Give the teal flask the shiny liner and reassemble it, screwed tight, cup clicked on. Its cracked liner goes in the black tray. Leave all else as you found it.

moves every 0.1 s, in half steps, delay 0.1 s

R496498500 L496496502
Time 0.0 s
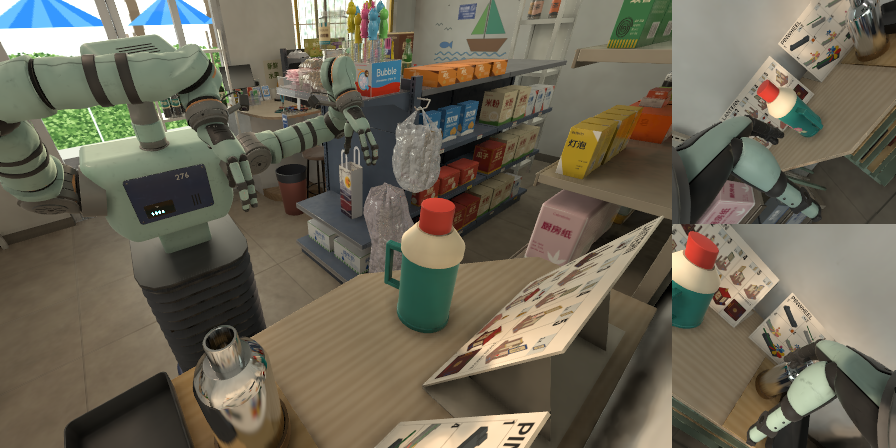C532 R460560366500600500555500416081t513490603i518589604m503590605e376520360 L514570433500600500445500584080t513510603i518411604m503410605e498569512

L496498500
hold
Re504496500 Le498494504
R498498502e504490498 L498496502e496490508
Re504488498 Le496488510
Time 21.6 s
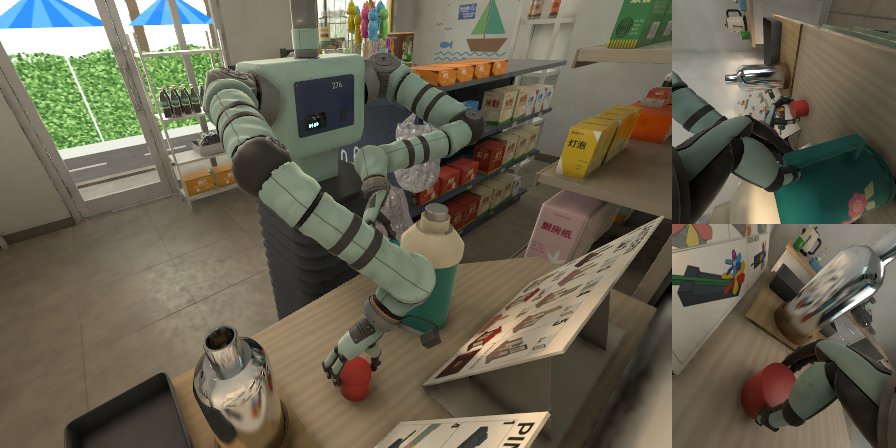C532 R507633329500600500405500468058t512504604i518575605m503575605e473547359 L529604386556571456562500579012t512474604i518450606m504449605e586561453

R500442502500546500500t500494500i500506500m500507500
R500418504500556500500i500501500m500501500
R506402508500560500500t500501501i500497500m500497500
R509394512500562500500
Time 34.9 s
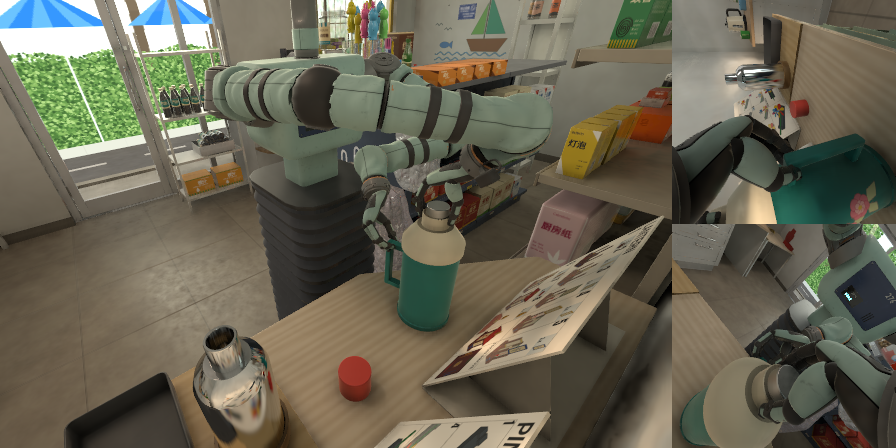C532 R547579373501600501423500564043t513511605i520566605m503567605e496525373 L529604386556570456562500579012t512474604i518450606m503450605e585561453

R498496502498394502500
R498496502498394502500
R498496502498396500500t505543483e496462506
R496496502498396500500
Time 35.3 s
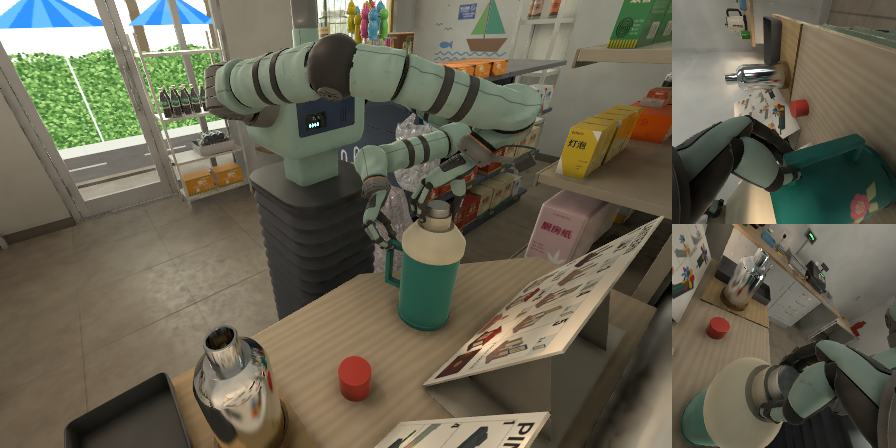C532 R548579373500600501401500488043t513511605i520566605m503567605e502515381 L529604386556570456562500579012t512474604i518450606m503450605e586561453

R496496502498394500500
R498496502500394500500e467466478
R498496502500398500500
R498496502500398498500
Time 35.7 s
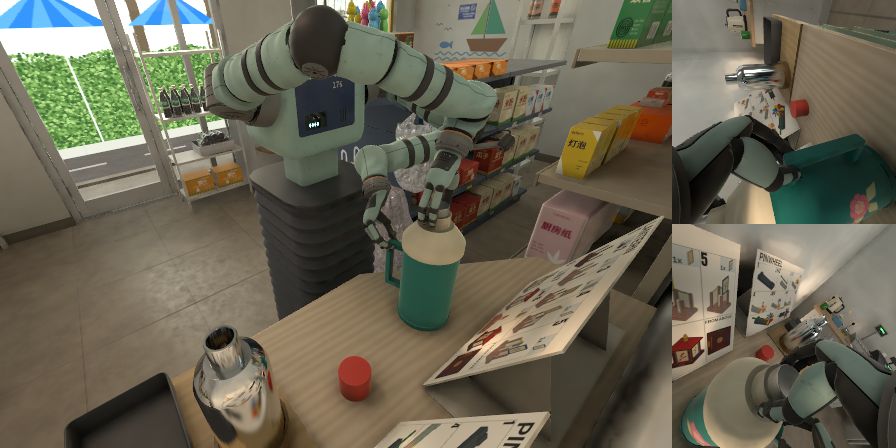C532 R547579373499600500440500420043t514511605i520567605m503567605e496507378 L529604386556570456562500579012t512474604i518450606m503450605e586561453

R498496502502396500500
R498496502502398500500e436488457
R498496502500398500500
R496496502500398500500
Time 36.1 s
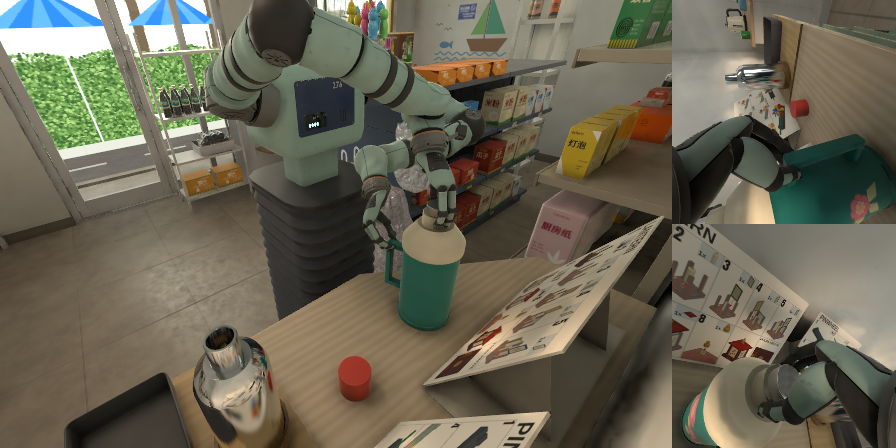C532 R548579373500600500516500401043t514511605i520567605m503567605e485502370 L529604386556571456562500579012t512474604i518450606m503450605e586561453

R496496500502398500500
R498496500504398500500
R498496500504398498500
R498496500502406498500
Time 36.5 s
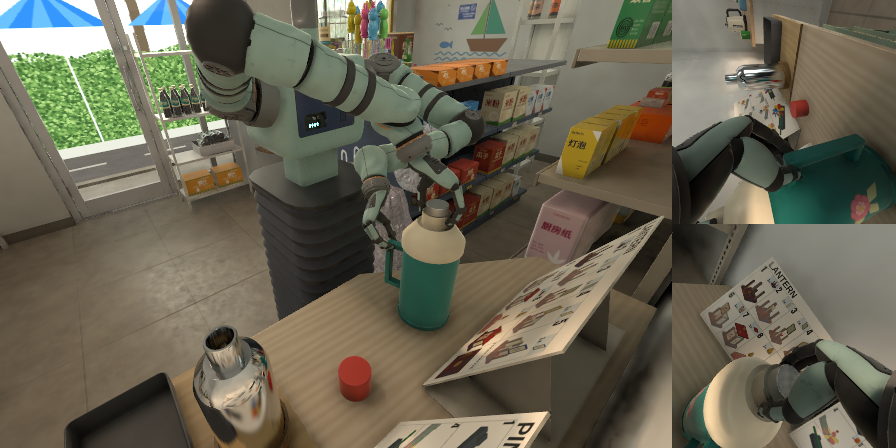C532 R547578373499600499582501443043t514511605i520567605m503567605e468503360 L529604386556571456562500579012t513474604i518450606m503450605e586561453

R498494500502442498500
R498490500
R500492500502498500500
hold
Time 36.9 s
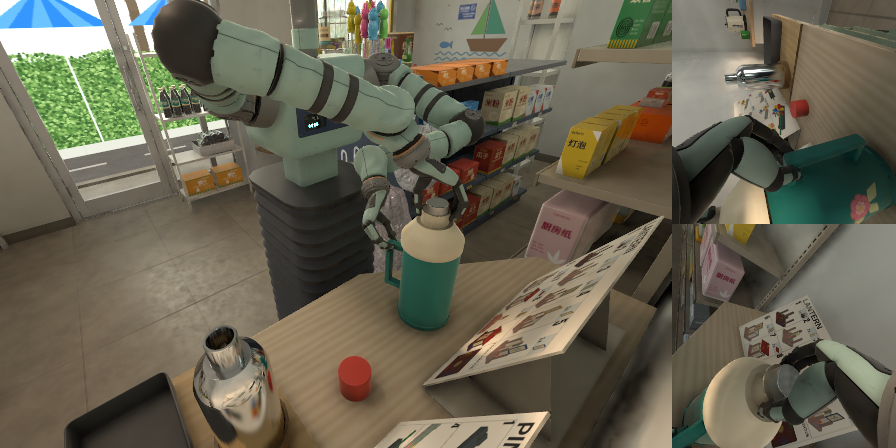C532 R547577373500600500597500476043t514511605i520567605m503567605e459505357 L529604386556570456562500579012t512474604i518450606m503450605e586561453

hold
hold
hold
R500484502500514500500
R500468502500532500500
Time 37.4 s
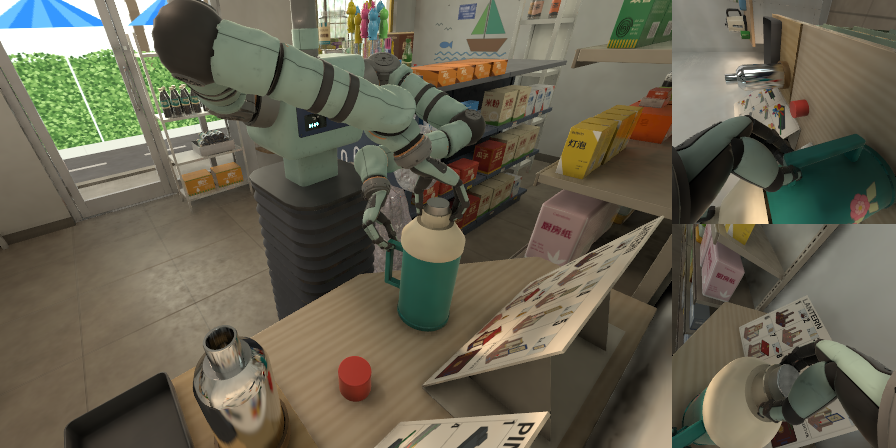C532 R547577373500600500597500476043t514511605i520567605m503567605e459505357 L529604386556570456562500579012t512474604i518450606m503450605e586561453

R500446504500546500500
R498426504500554500500
R488418499498560502500
R472422495498562502500
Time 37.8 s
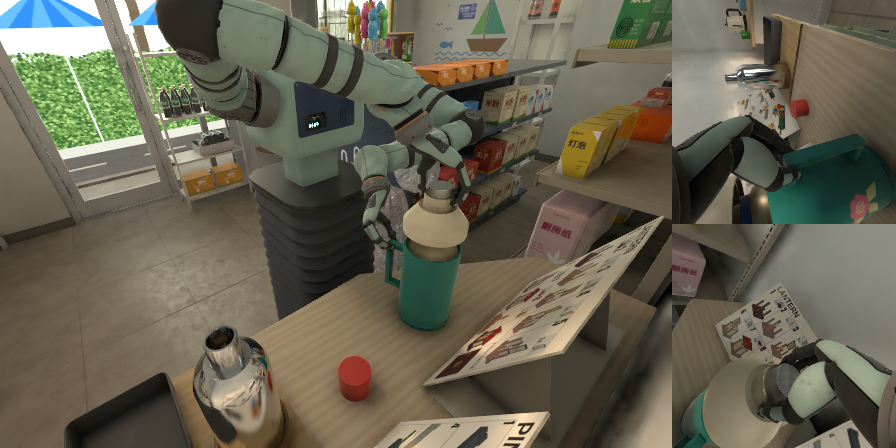C532 R547566373501600501584500446043t514511605i520567605m503567605e461497361 L529604386556570456562500579012t512474604i518450606m503450605e586561453

R441450485500560500500
R411482474500560500500
R399508469500562502500
R401524471500562504500i496470491m501483495
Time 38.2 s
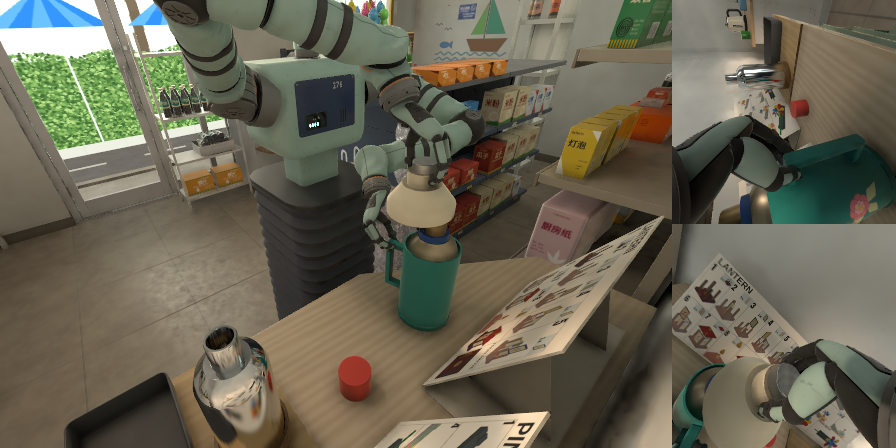C532 R535556369501600500551500414043t514511605i520567605m503567605e455488365 L529604386556570456562501579012t512474604i518450606m503450605e586561453

R411544474500562504500
R421560476498562502500
R425570478498560502500i500471492
R427572480500560502500
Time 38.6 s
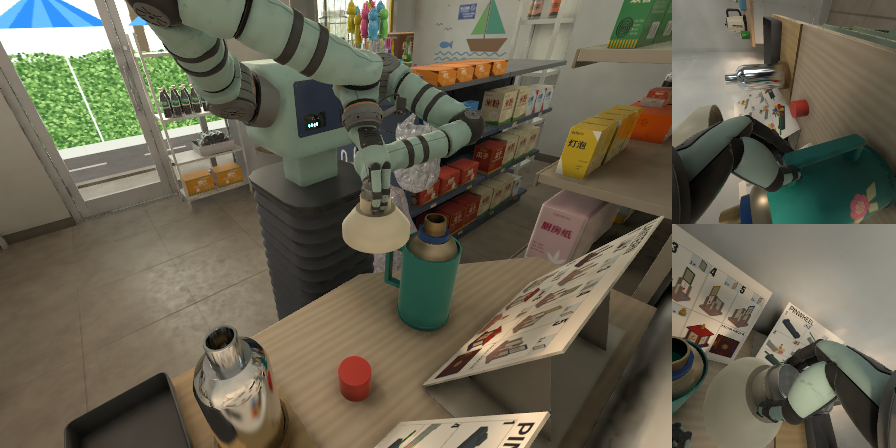C532 R516566362501600500506500400043t515511605i515567605m503567605e451489363 L529604386556570456562500579012t512474604i518450606m503450605e586561453

R427574480500562502500
R427576480500562502500
R429576482500560502500t500543484i502471492
R435578483500560502500
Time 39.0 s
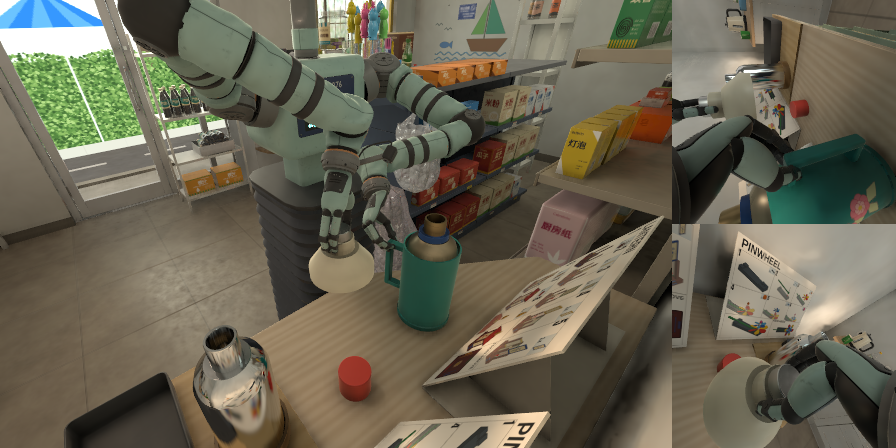C532 R500583357501600500460500408043t517511604i514567605m503566605e451498359 L529604386556570456562500579012t512474604i518450606m503450605e586561453

R449584485500560502500
R460592490500560500500
R478598497500560500500t499543484
R492596500500558500500
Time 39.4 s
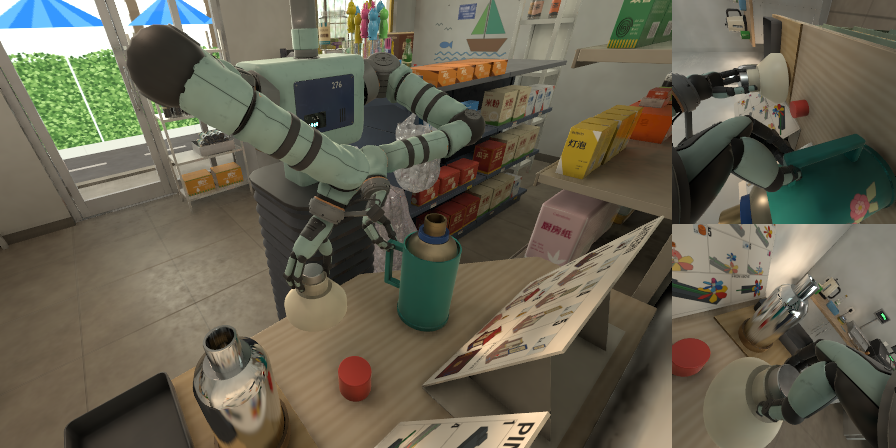C532 R488602353500600500423500436043t516511605i515567605m503567605e451513354 L529604386556570456562500579012t512474604i518450606m503450605e586561453

R498584502498548500500
R498566504498536500500
R498542504500518498500
R500522502500504498500
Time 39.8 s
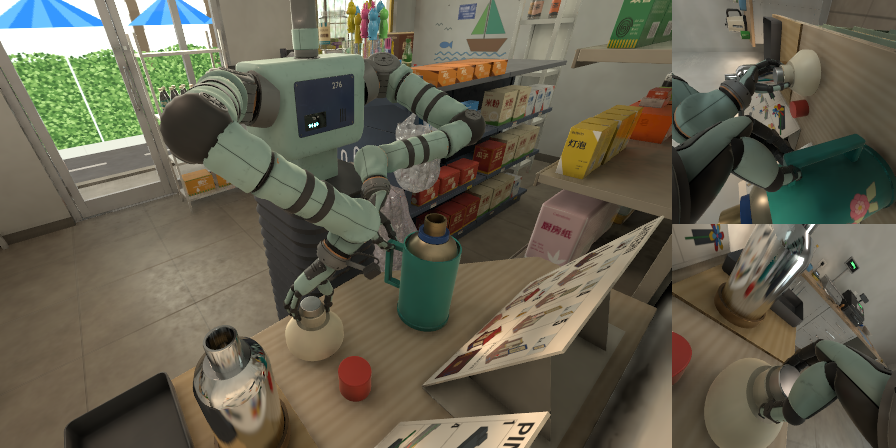C532 R487622353499600500405499469044t513511604i515567605m503567605e456531352 L529604386556571456562500579012t512474604i518450606m503450605e586561453

R500508502
R500500502
hold
hold
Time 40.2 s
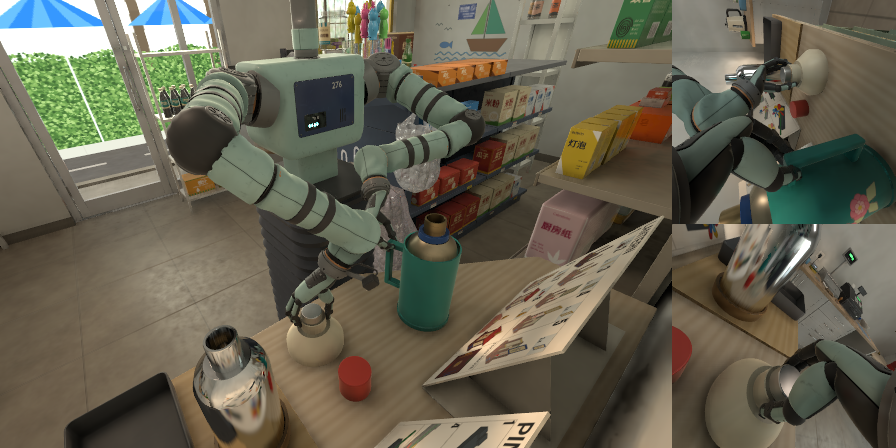C532 R487626353500600500404500471044t512511604i515567605m503567605e456534352 L529604386556570456562500579012t512474604i518450606m503450605e586561453

R500496502t500523496i501485498m501491498
R500494502t500499500i500499500m500499500
Ri500501500m500501500
Rt500499500i499502500m500502500
Ri499503500m500503500
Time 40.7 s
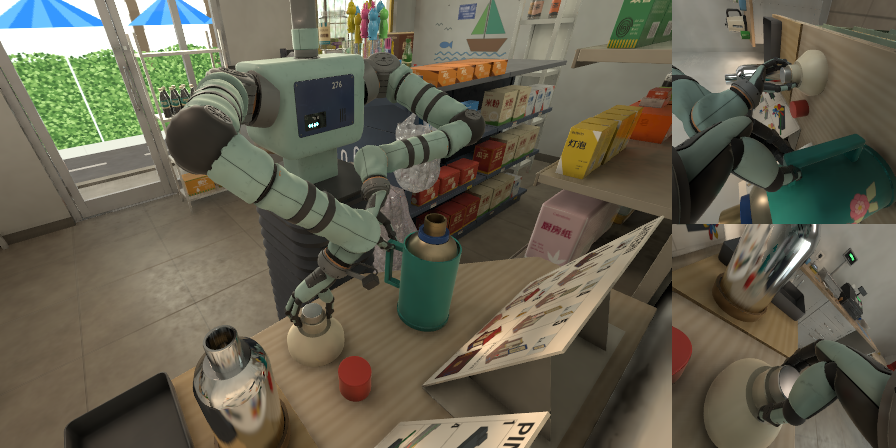C532 R487625353500600500404500471048t512508605i516568605m503568606e456533352 L529604386556570456562500579012t512474604i518450606m503450605e586561453

R500494502t500499500i499503500m500503500
R500484502498492500500t501492499i500508500m500508500
R500468502498482500500i502509500 Lt504463480i498531481
R504442504500472500500t500495500i502505500m501504500
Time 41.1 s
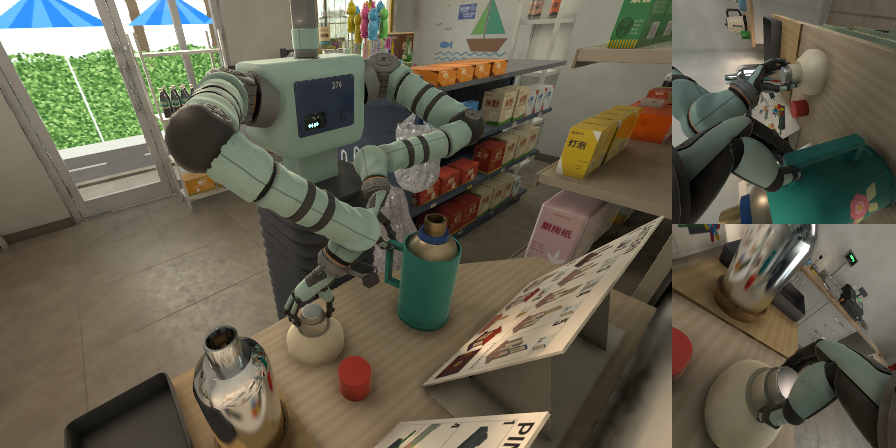C532 R487624353500600500405500469054t512506604i515572605m503572606e456532352 L529604386556570456562500579012t512474604i518450606m503450605e586561453

R510420506500466500500t500500501i502500500
R520408509500464500500i501498500
R531402512500464502500t500502500i501498500
R547406516500462502500e515436517
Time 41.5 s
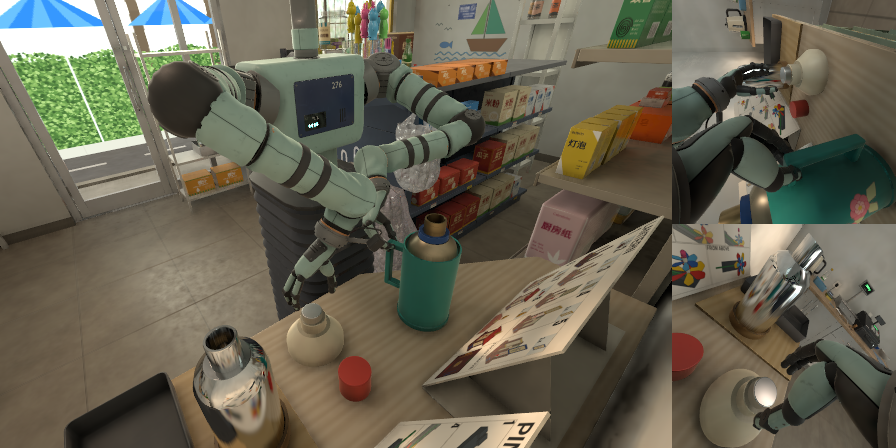C532 R489608354501600500416501446062t513502605i517577606m504576606e455518353 L529604386556570456562500579012t512475604i518450605m503450605e586561453

R559414521502462502500 Le502492496
R569422523500464502500
R575428526500464500500
R579430528500464500500
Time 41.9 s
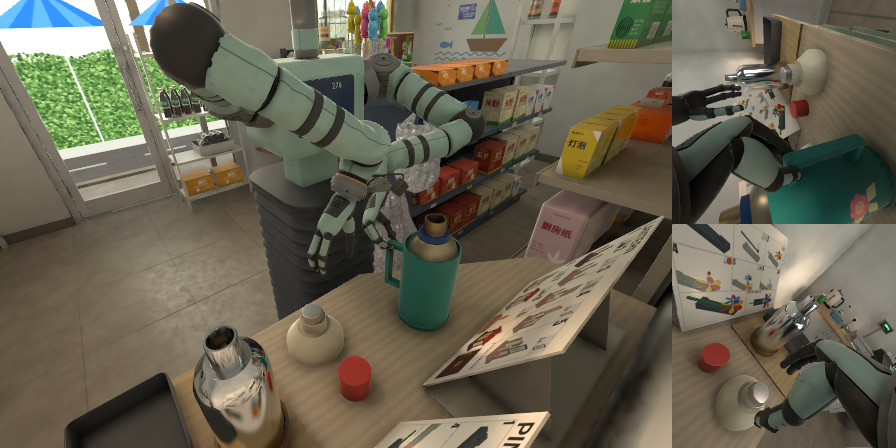C532 R502589358500600500435500424061t513503604i518576605m504576606e460505358 L529604386556570456562500579012t512475604i518450605m503450605e586560453

R579432528500464500500
R581438528500462500500
R585446528500462498500
R593460531500462498500
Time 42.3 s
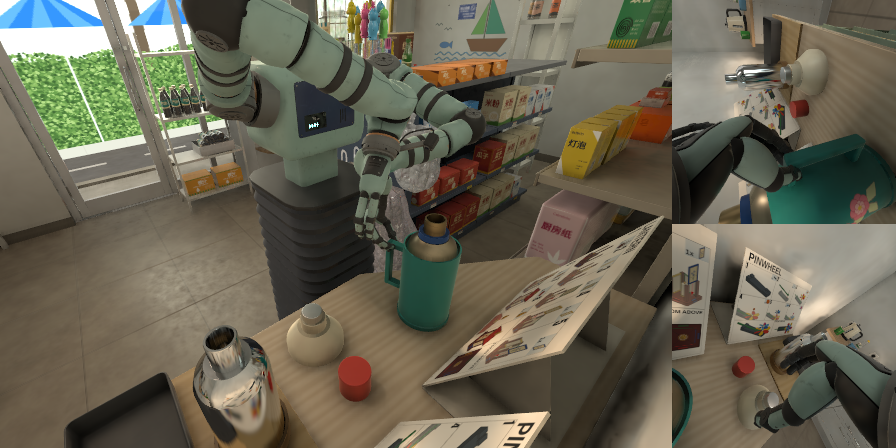C532 R520575364499600500459499409061t513503604i518576605m504576606e469495364 L529604386556570456562500579012t512475604i518450605m503450605e586560453

R595478531500464500500
R593498531500464498500
R583516528500464498500
R551538519500470498500
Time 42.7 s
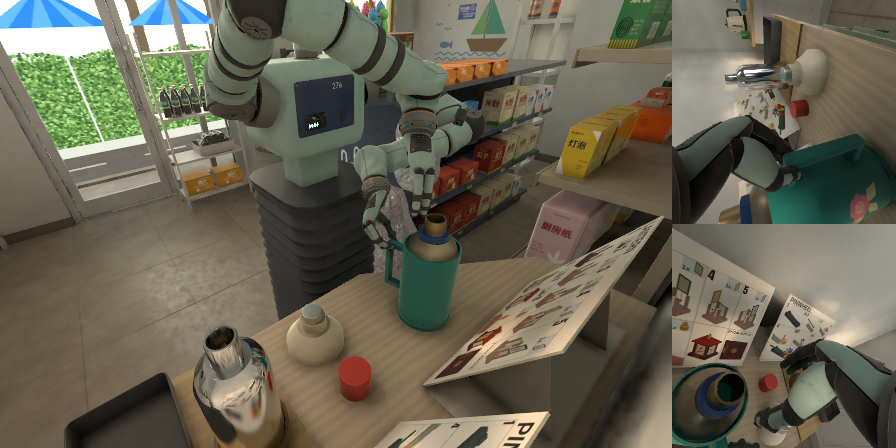C532 R540570371499600500486500401061t513503604i518576605m504576606e481494371 L529604386556570456562500579012t512475604i518450605m503450605e586560453

R518554507500478498500e515546485
R502550500500486498500e505540482
R496534500
R496516502
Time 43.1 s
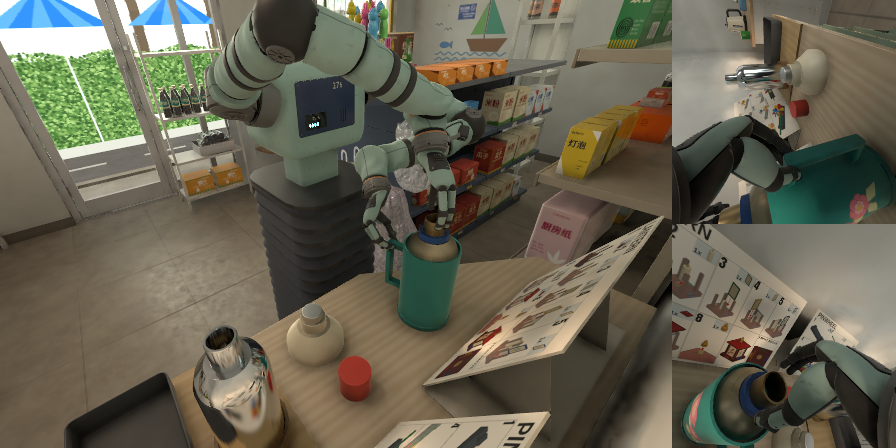C532 R548580373499600500504500400061t513503604i518576605m504576606e486501371 L529604386556571456562500579012t512475604i518450605m503450605e586560453

hold
hold
hold
hold
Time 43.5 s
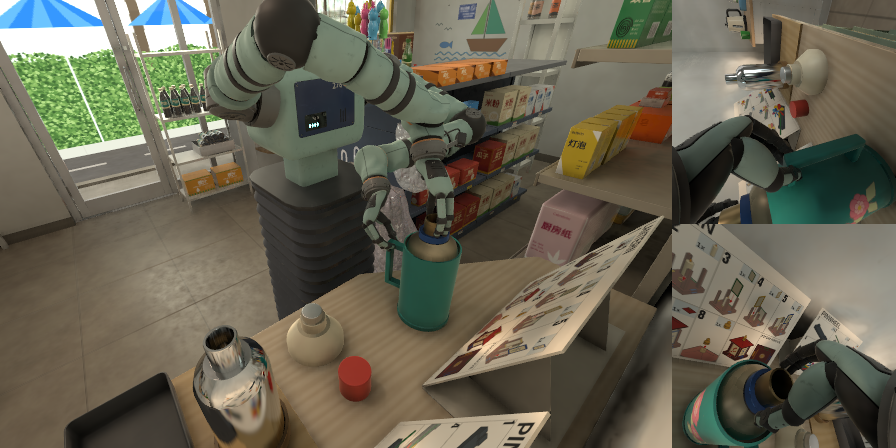C532 R547582373500600500504500400061t513503604i518576605m504576606e486503370 L529604386556570456562500579012t512475604i518450605m503450605e586560453

hold
R498498500
hold
R498496500
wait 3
R498500502t500505500i500496500m500495500
R500502502
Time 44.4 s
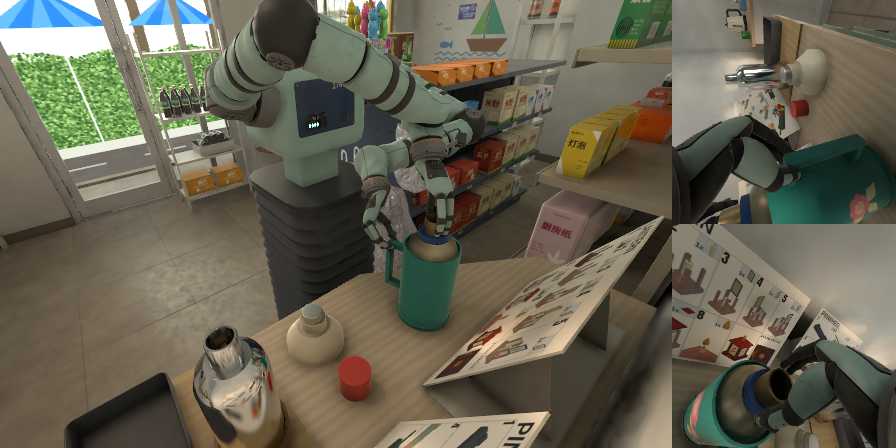C532 R547582373500600500504500400061t513503604i518576605m504576606e486503370 L529604386556570456562500579012t512475604i518450605m503450605e586560453

Rt500505500i500496500m500495500
Rt500505500i500496500m500495500
R498498502t500505500i500496500m500495500
Rt500505500i500496500m500495500
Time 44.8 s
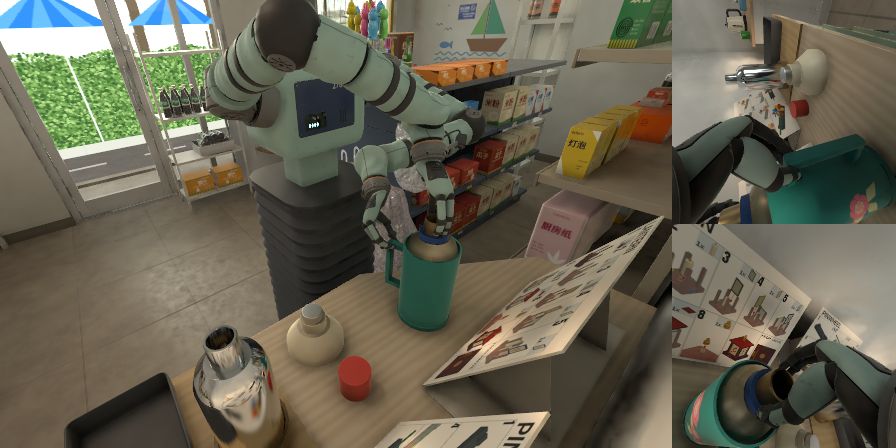C532 R548583373500600500504500400049t513509604i518570605m504570606e486503370 L529604386556570456562500579012t512475604i518450605m503450605e586560453

Rt500504500i500495500m500494500
Rt500504500i500495500m500494500
Rt500504500i500495500m500494500
Rt500504500i500495500m500494500
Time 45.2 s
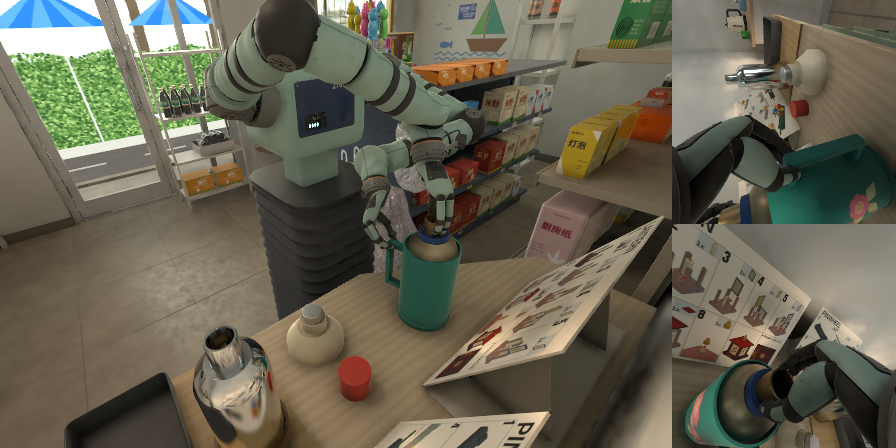C532 R548583373500600500504500400038t513514604i518565606m504563606e486503370 L529604386556570456562500579012t512475604i518450605m503450605e586560453

Rt500499500i500495500m500500499
Rt500506499i500496499m500497499
Rt501520496i500489498m500494498
Rt503531491i499482495m500489497
Rt502525493i499485496m500492497
Rt502521494i499486496
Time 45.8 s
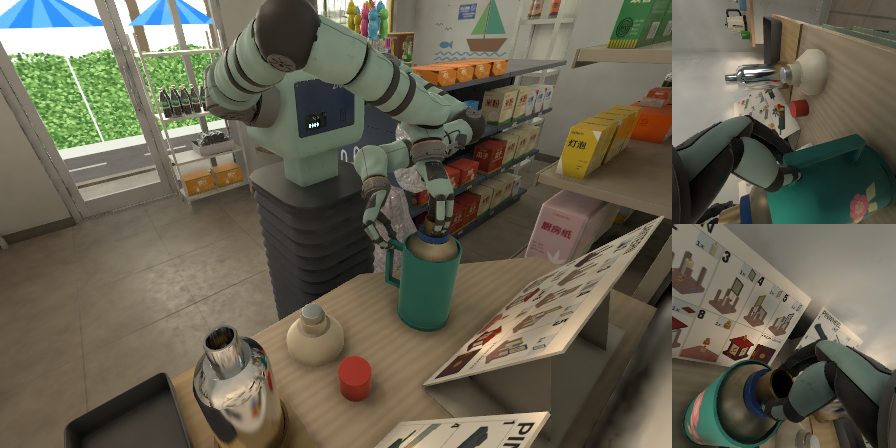C532 R548583373500600500504500400033t513516604i518562605m504561605e486503370 L529604386556570456562500579012t512475604i518450605m503450605e586560453

R498494502t502521495
R498484502
R500466502t502523494i500485496
R498440502t502525493i500484496m500492498
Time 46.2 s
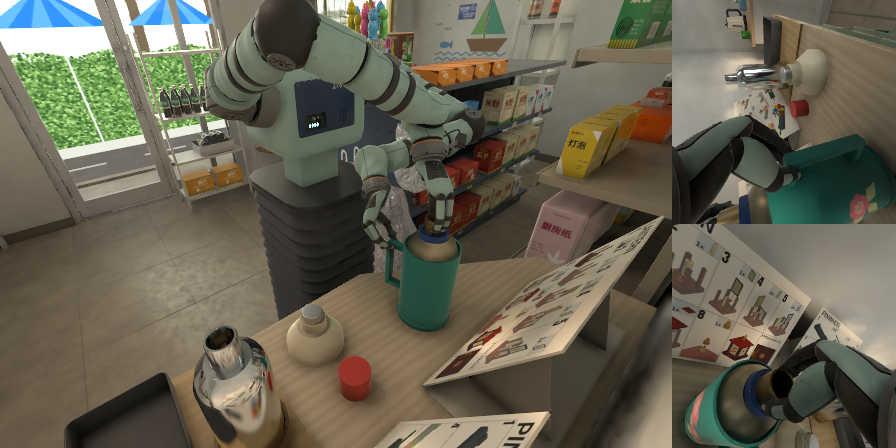C532 R547582373500600500504500400033t513515604i517562605m503561605e486503370 L529604386556571456562500579012t512475604i518450605m503450605e586560453

R498414502t502528491i500482495m500491497
R498398502500498500500t503531490i499480494m501489497
R498392502
R498390502
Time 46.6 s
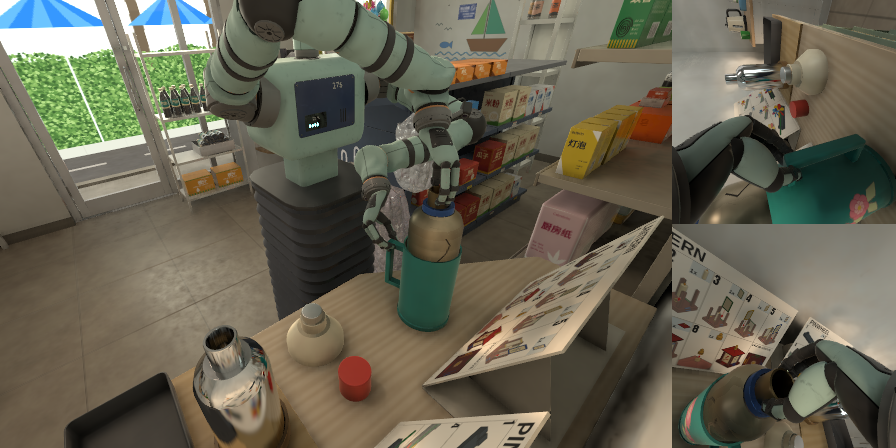C532 R548565373500600500505500400033t512516604i518562605m503561605e481492373 L529604386556570456562500579012t512475604i518450605m503450605e586560453

R498390502500498500500
R498390500
R490396498
R463420482
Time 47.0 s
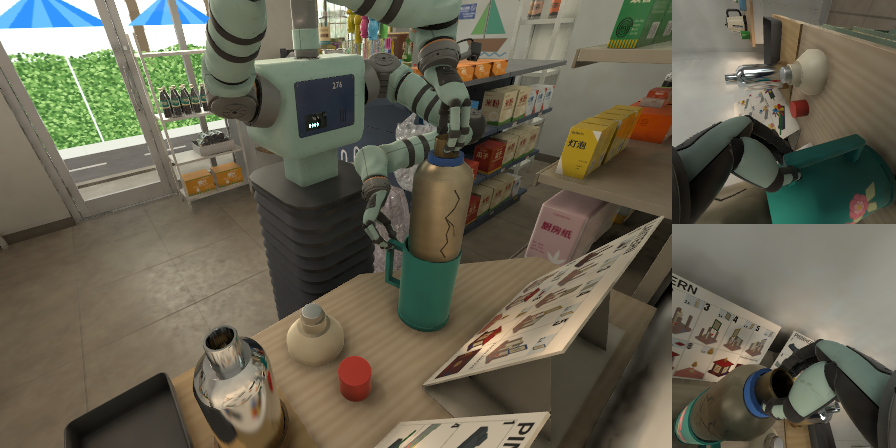C532 R547541372500600500506500400033t513516604i518562605m504561605e475480378 L529604386556570456562500579012t512475604i518450605m503450605e586560453

R434450465500498500500e429484480
R414478454e414498468
R404496451
R400506455500500502500
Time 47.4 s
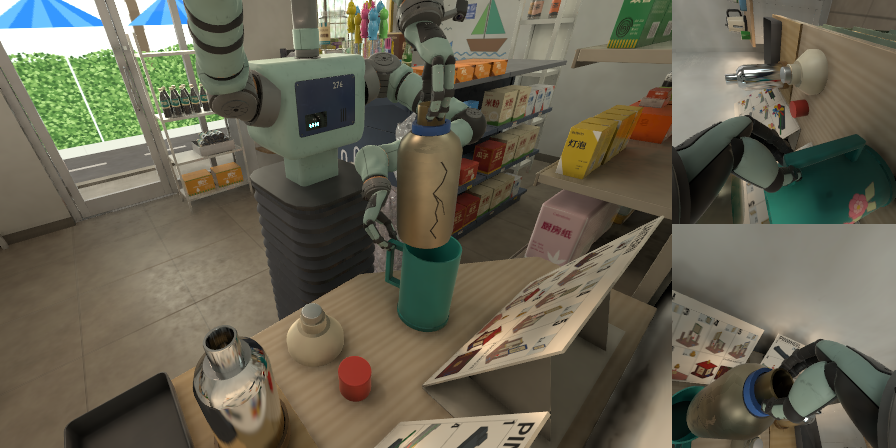C532 R535530366501600500507500400033t513516604i518562605m504561605e459476375 L529604386556571456562500579012t512475604i518450605m503450605e586560453

R402512459
R404520465500498502500
R403526471
R401528475
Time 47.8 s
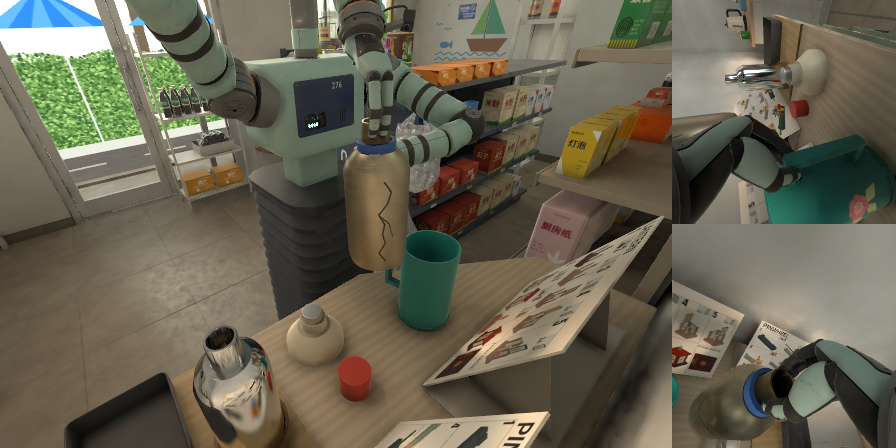C532 R513533356500600500508500400033t513516604i518562605m504561605e437479370 L529604386556570456562500579012t512475604i518450605m503450605e586560453

R401530475
R403530475
R403530477500498502500
R403530477
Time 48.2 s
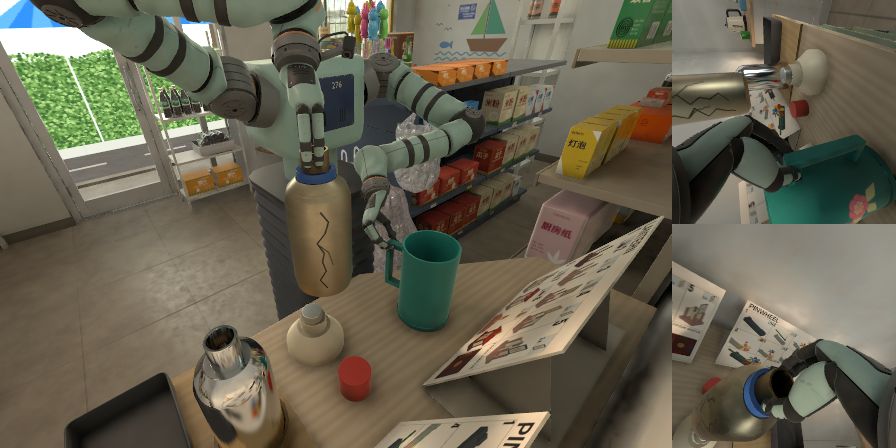C532 R491541349500600500509500400033t513516604i518562605m504561605e415488371 L529604386556570456562500579012t512475604i518450605m503450605e586560453

R403530477
R403530477
R405530475500498500500
R407530469
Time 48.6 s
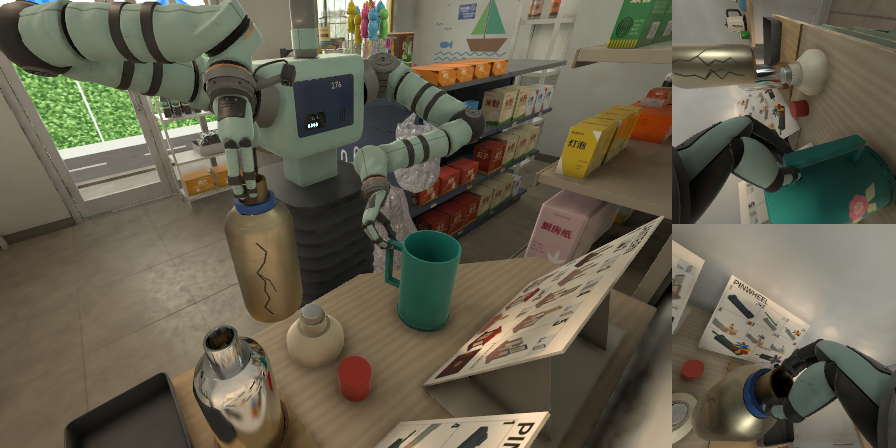C532 R470548343500600500510500400033t513516604i518562605m504561605e393504378 L529604386556570456562500579012t512475604i518450605m503450605e586560453

R408528463
R414528454e460550548
R421526444500500502500e474530537
R427524432498498502500
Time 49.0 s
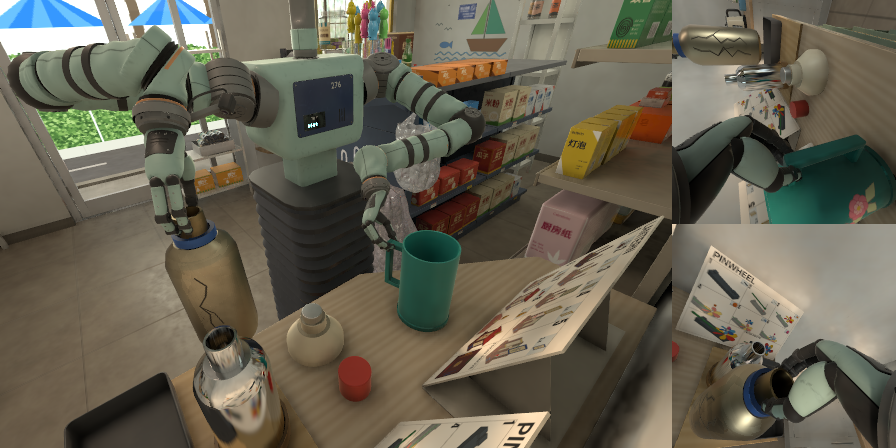C532 R449556334501600500511500401033t513516604i518562605m504561605e379518390 L529604386556570456562500579012t512475604i518450605m503450605e586560453

R434524427
R438522423
R440520421
R444518425e515478479
